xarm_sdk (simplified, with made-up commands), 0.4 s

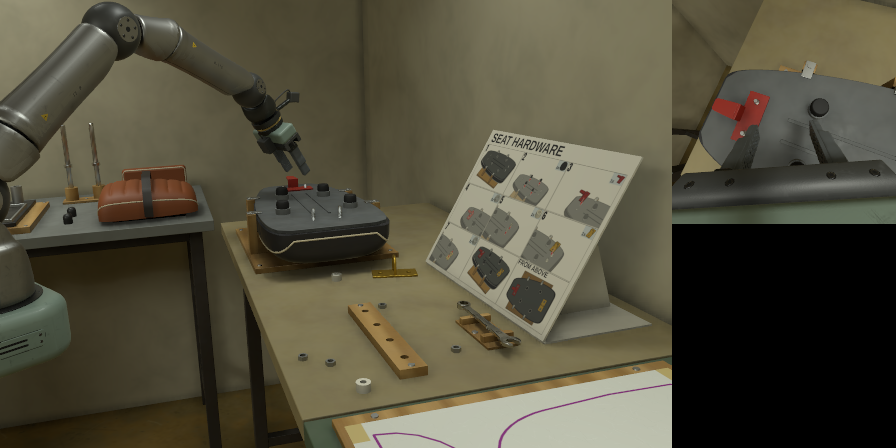R 788 85 168, 53 -6 -85, -12 -99 -1, 60. Base. Camera -273 -1050 418, 70 67 -25, 68 -73 -4
arm.set_servo_cartesian([787.5, 85.3, 167.6, -179.2, -31.9, -7.6])
arm.set_gripper_position(465)
base.move(0.0, 0.0, 0.0)

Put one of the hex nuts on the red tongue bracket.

arm.set_servo_cartesian([724.4, -13.8, 172.4, -179.1, -31.6, -14.1])
arm.set_gripper_position(225)
base.move(0.1, -0.1, 0.0)
